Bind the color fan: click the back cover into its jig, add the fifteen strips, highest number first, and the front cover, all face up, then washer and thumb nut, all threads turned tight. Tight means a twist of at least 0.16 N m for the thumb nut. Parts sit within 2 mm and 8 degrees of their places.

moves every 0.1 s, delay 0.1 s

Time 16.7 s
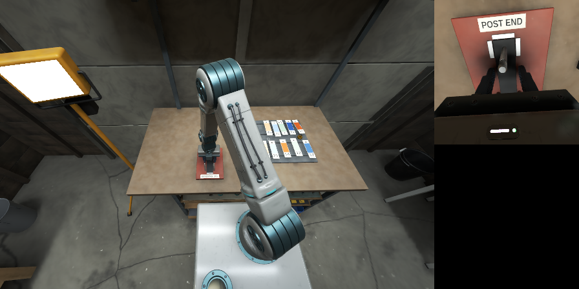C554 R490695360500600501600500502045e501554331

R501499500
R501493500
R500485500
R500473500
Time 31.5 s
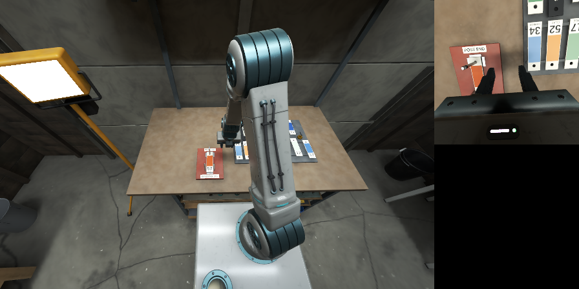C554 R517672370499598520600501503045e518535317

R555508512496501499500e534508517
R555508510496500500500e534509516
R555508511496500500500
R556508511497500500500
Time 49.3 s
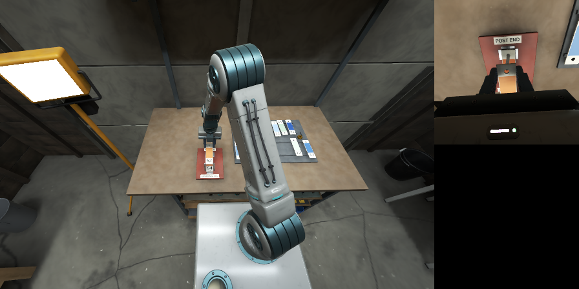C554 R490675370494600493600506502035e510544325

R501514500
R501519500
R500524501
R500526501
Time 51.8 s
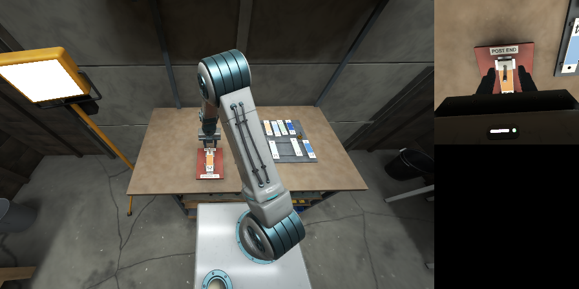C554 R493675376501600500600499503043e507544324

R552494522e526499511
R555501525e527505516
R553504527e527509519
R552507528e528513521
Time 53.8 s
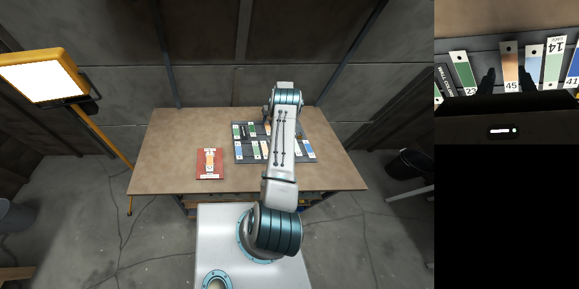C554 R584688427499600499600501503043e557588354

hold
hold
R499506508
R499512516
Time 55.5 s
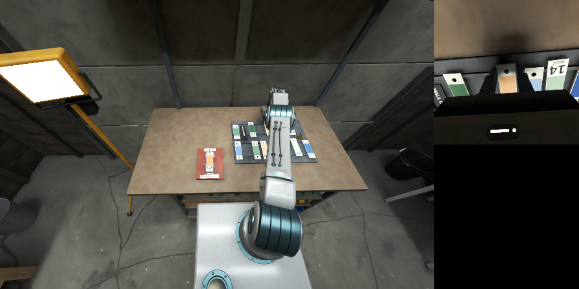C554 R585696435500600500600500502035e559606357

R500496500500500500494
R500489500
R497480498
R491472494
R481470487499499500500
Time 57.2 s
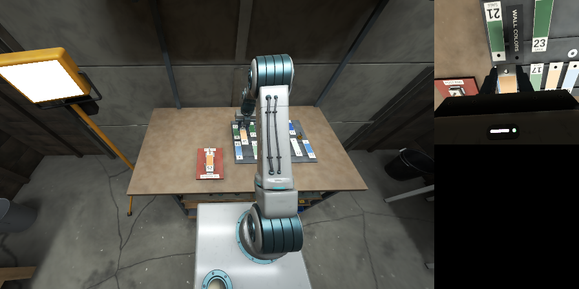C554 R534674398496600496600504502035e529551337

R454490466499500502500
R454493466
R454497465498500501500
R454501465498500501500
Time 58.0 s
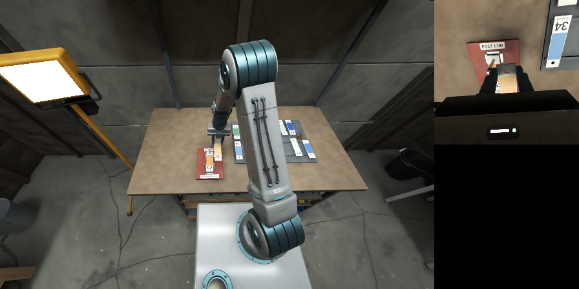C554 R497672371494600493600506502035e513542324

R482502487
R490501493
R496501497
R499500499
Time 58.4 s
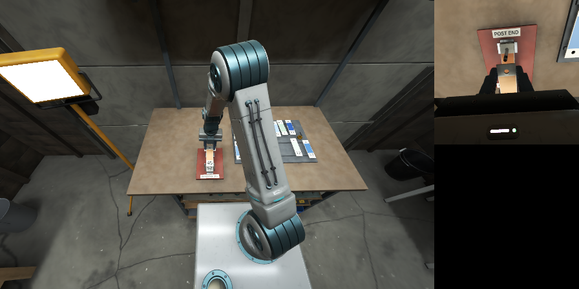C554 R490673366493600493600507502035e510542322

hold
hold
R500501507
R500502513
R500503513
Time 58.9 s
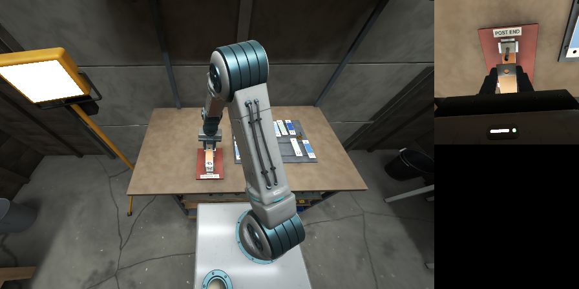C554 R490673368493600493600507502035e510543324

R500504508
R500504504
R500506501
R501510500
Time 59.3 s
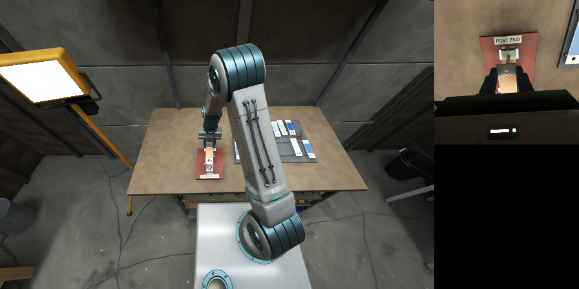C554 R490675371493600493600507502035e510545326

R501514500
R500519500
R500522500
R500523500
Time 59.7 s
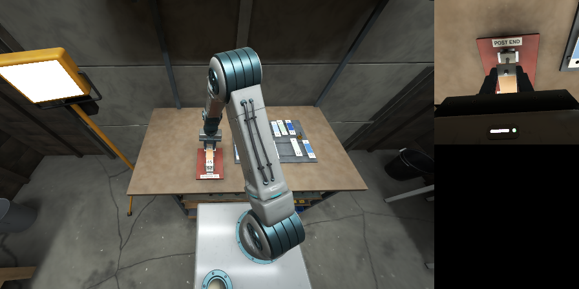C554 R490681370493600493600507502035e509549330

R500523501
R500520500503500497500
R500516500506501495500
R499510500506500495500
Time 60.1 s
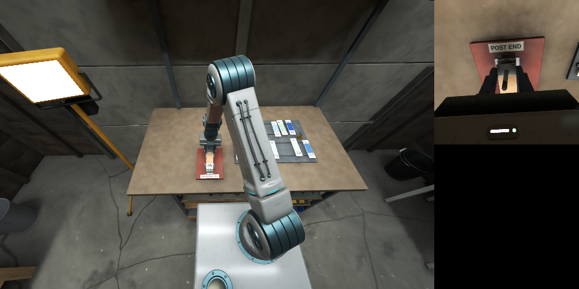C554 R490690370496600495600505502035e504554332

R500506500504500497500
hold
hold
hold
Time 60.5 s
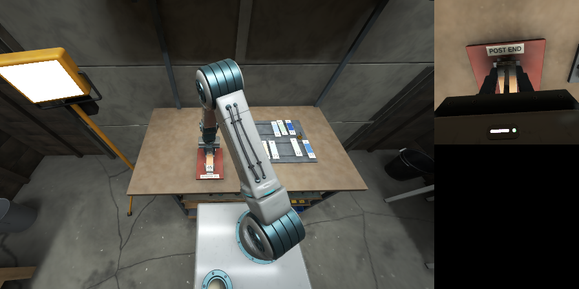C554 R490692371499600500600501502035e501554331

R500501499499500499510
R500501499500500499509
hold
hold
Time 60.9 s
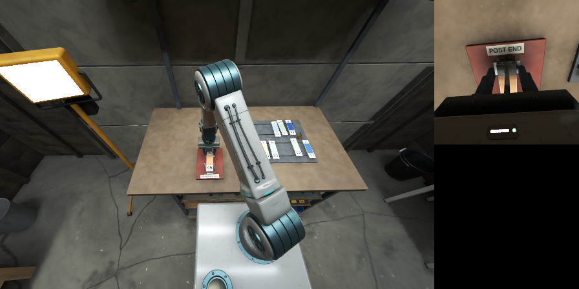C554 R490692370500600500600500502044e500555331

R501496501
R500490503
R500479505
R500468508e503483485
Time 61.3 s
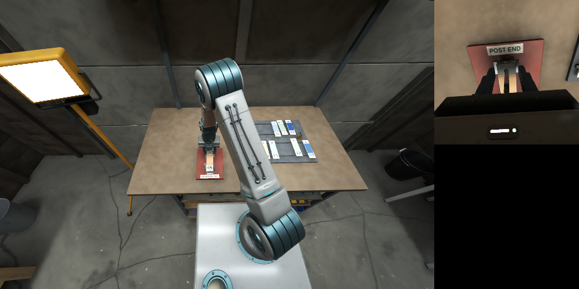C554 R490688371500600500600500502044e501552329

R506462509e508479483
R516460510e515478484
R531468507e522481489
R545482503
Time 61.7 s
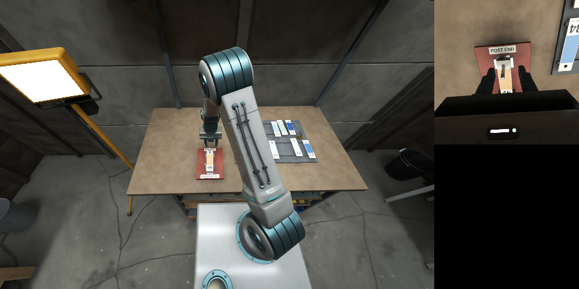C554 R496673375500600500600500502044e507543323

R554495499
R557501501
R558505503
R557510506
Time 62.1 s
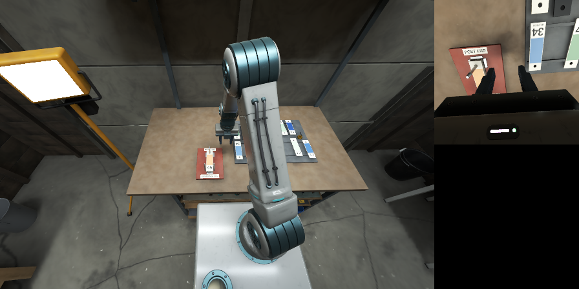C554 R518672375500600500600500502044e519541325

R556513508
R555514510
R555514510
R556513510
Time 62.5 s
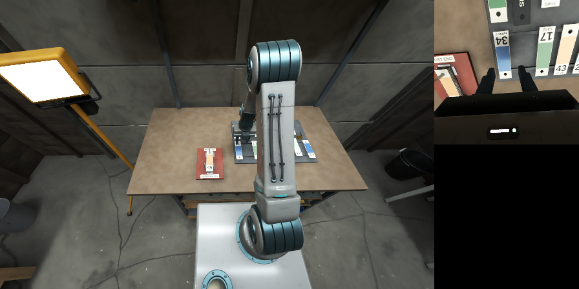C554 R541678378500600500600500502044e533545331

R556514509
R555516509
R549517508
R542516508
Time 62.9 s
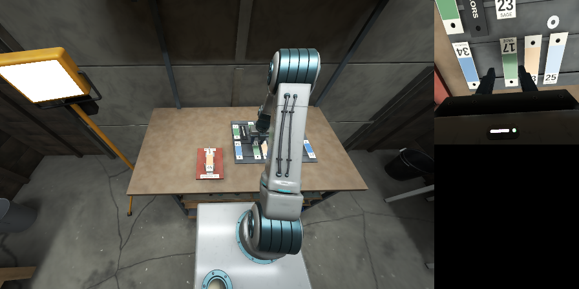C554 R560683382500600500600500502044e543549335

R531512506
R522508503
R512505501
R505502501
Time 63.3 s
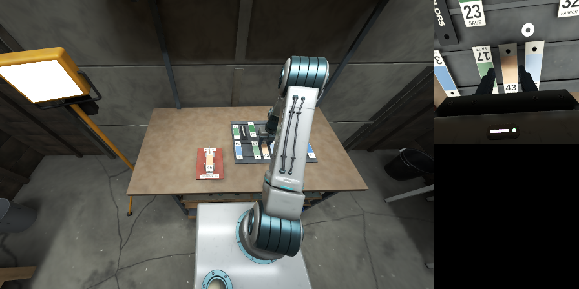C554 R572688383500600500600500502044e553555339

hold
hold
hold
R499506508
R499512515
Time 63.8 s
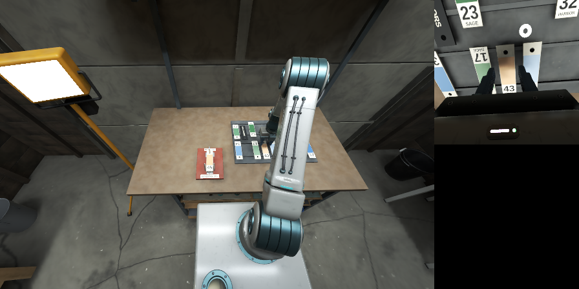C554 R572688384500600500600500502044e553556339

R499515518
R500513515500499500500
R500510509
R499508505
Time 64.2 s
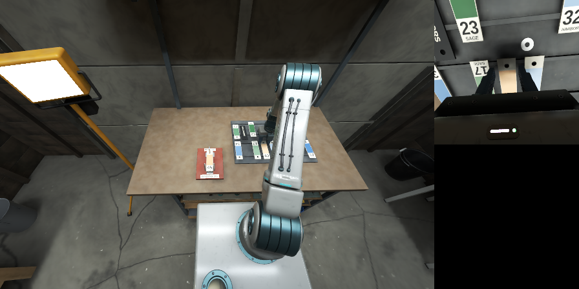C554 R572694390500600500600500502044e553563344

hold
hold
hold
R500500500500500500486
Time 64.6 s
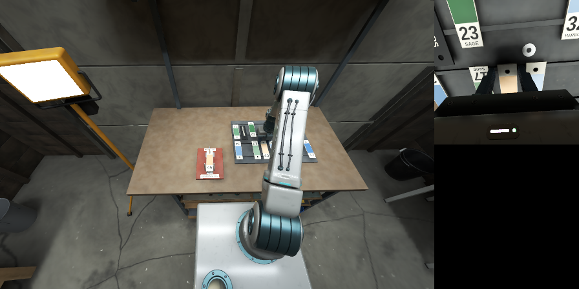C554 R572695391500600500600500502044e553564344

hold
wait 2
R500499500500500500494
R500493500
R500486499
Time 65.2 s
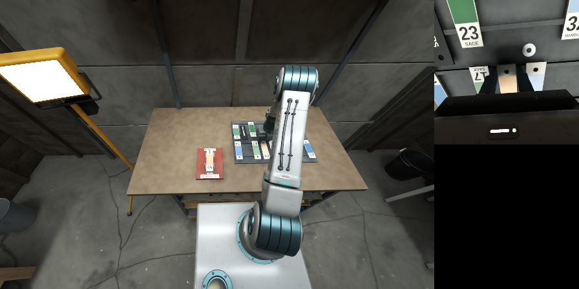C554 R572695391500600500600500502035e553563344

R495475498
R486468495499500500500
R469469490498500501500
R454476485
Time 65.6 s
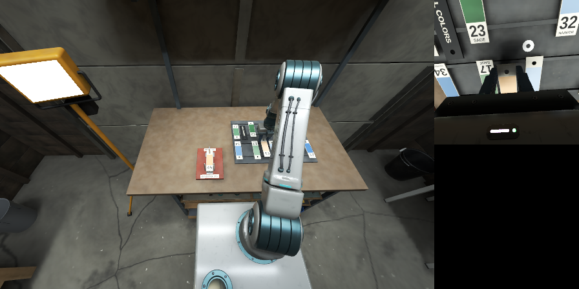C554 R568685390500600499600500502035e549554339

R445482483498500502500
R443484482
R443485482498500502500e466483485
R443485482e466484484
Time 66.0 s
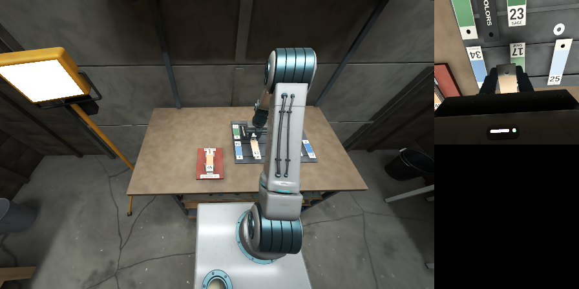C554 R550678384498600498600502502035e540548334

R442485482498500502500
R443486482498500502500
R443490482498500502500
R441495482498500501500
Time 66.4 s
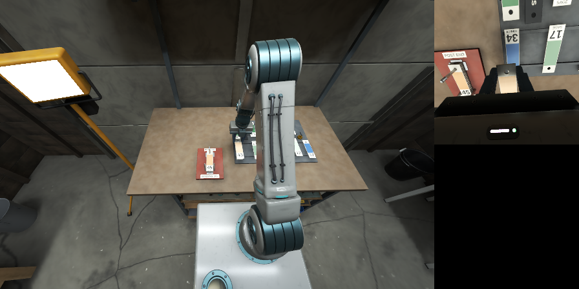C554 R524672376496600495600504502035e524541326

R441501482498500501500
R443504482498500502500
R451505484
R460504487
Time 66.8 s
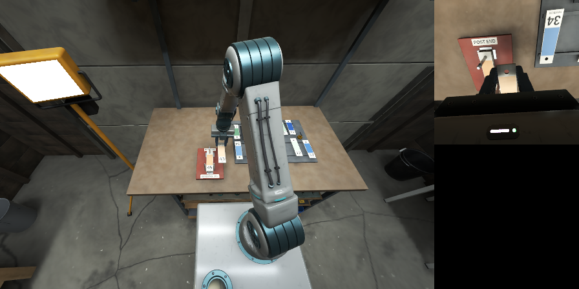C554 R501672369494600493600506502035e514541323

R472503491
R482502495
R492500498
hold
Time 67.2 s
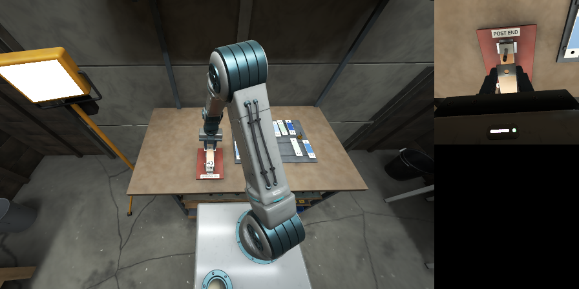C554 R491673366494600493600506502035e509542322

hold
R501500500
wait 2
R501501507
R501502513500501500500
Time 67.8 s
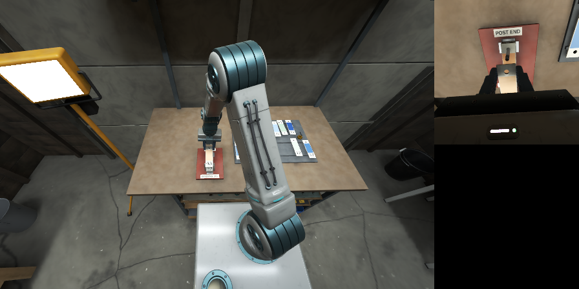C554 R490673366494600493600507502035e509542322

R501503513
R501504508
R500504504
R500506502
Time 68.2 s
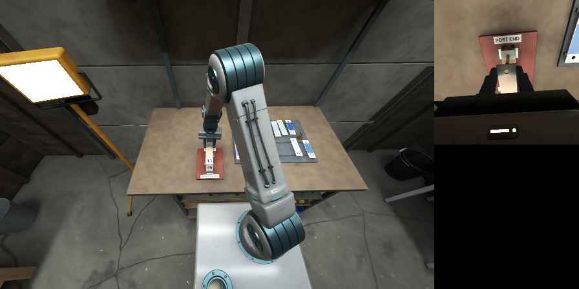C554 R490674370494600493600507501035e509544325

R500510500
R500514500
R500518500
R500520500
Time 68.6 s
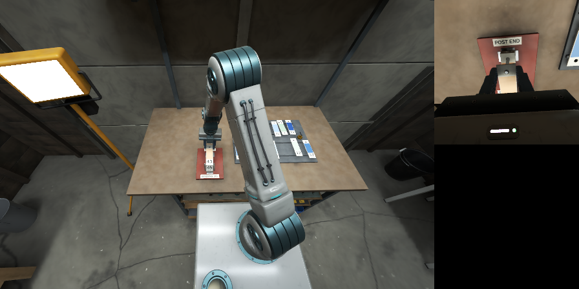C554 R490679371494600493600507501035e508547328

R500521500
R500520500
R500518501503500497500
R500515500506500495500
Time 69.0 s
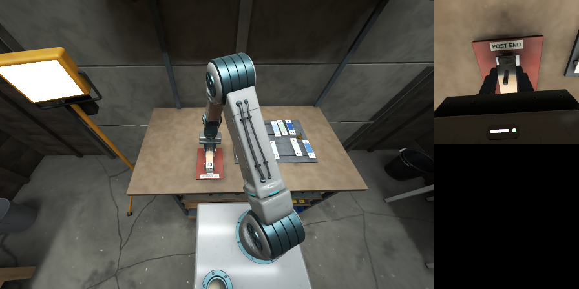C554 R490687371494600493600506501035e506553332

R500510500506500495500
R500506499504500496500
hold
R500501499
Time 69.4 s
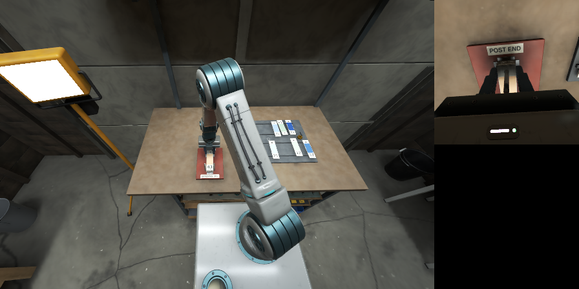C554 R490691371500600500600500501035e500554330

hold
hold
R500501500499500500510
hold
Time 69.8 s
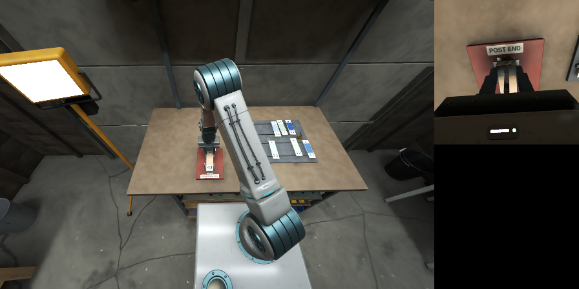C554 R490691371500600500600500501035e500554330

hold
hold
R500496501
R500490502
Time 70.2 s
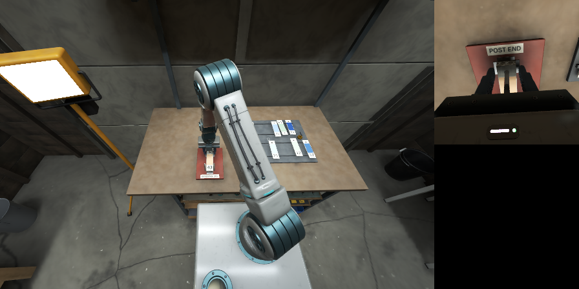C554 R490691371500600499600500501045e500554330

R500479505
R500469508
R506462512501500500500
R517462514
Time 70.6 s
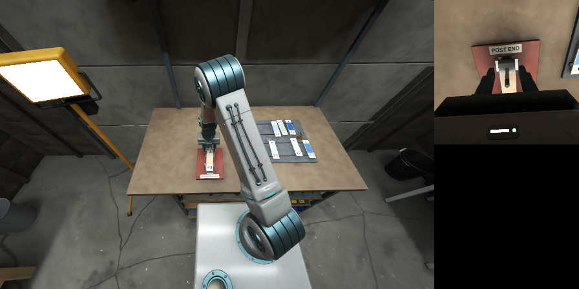C554 R490682373500600500600500501045e503548326

R533471514502500500500
R547484514503500500500
R554495514504500500500
R556500516504500500500
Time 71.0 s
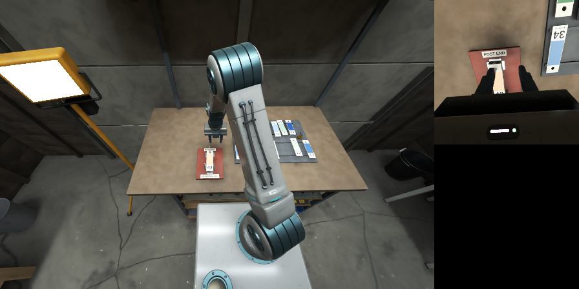C554 R504672379500600503600500501045e513542324

R555502519504501500500
R554504521504500500500
R553505523504500500500
R553506523504500500500
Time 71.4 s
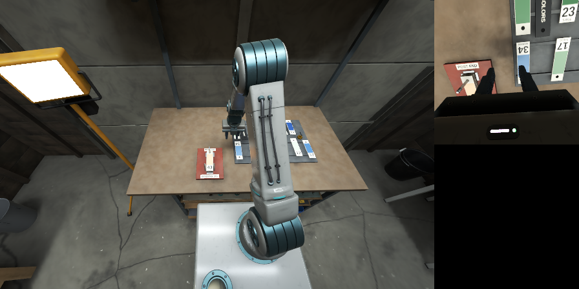C554 R526673386500600508600500501045e526544329

R554505523504500500500
R553505523504500500500
R553505523504500500500
R553506523504500500500
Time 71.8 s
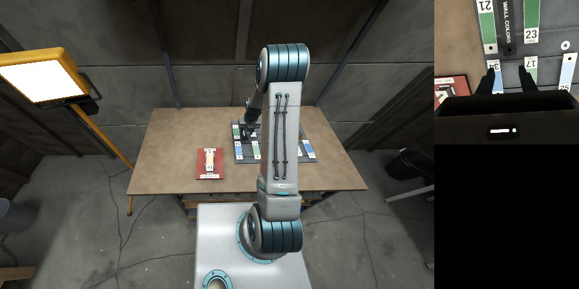C554 R548675395500599513600500501045e540548334

R553505523504500500500
R554505523504500500500
R553505524504500500500e531518508
R553505523504501500500
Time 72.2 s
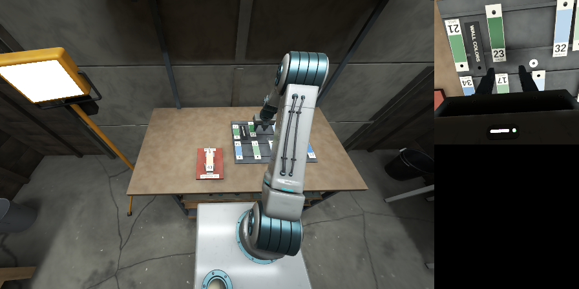C554 R566677403500598518600500501045e551552337

R553505523504501500500
R553505523505500500500
R554505523505500500500
R553505523504500500500
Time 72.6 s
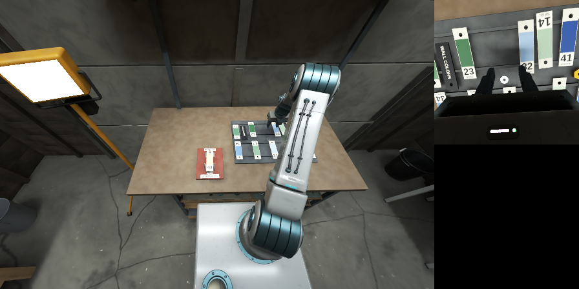C554 R591680414499597524600500501045e568564340

R553506523504500499500
R551510523504500499500
R547513521504500500500
R540514517503500500500
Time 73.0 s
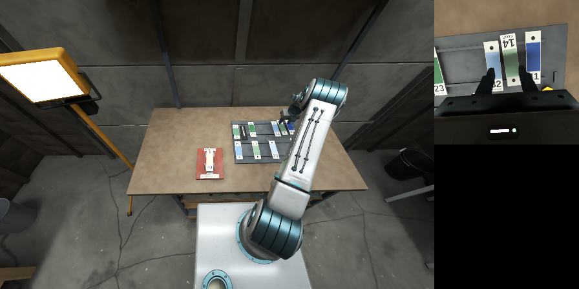C554 R612683423500596529600500501045e580578342

R530512512
R519508508
R511504505501500500500
hold
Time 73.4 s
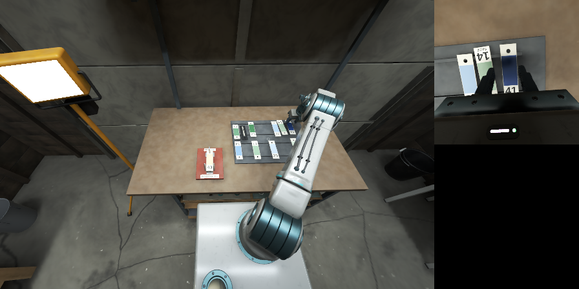C554 R623687427500595530600500501045e584588343

hold
hold
R500500500
R500501502
